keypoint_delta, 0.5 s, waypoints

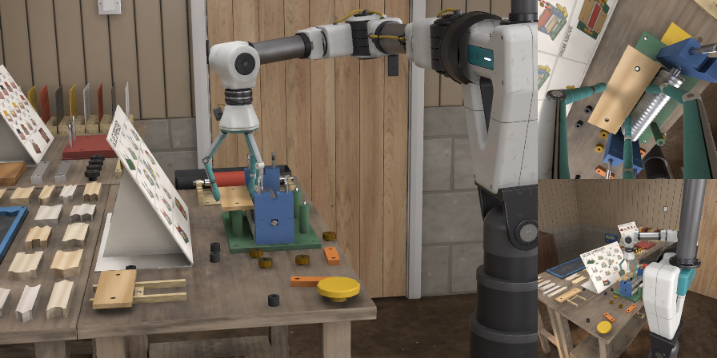R -73 500 1897, -1 100 0, 99 1 12, 79, tips 0 -51 199, 38 23 199, -36 23 199. Base. Camera 588, -1 24 97, 100 2 0

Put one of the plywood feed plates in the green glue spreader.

R499503500515500502486500499t500514499i494492499m506491499
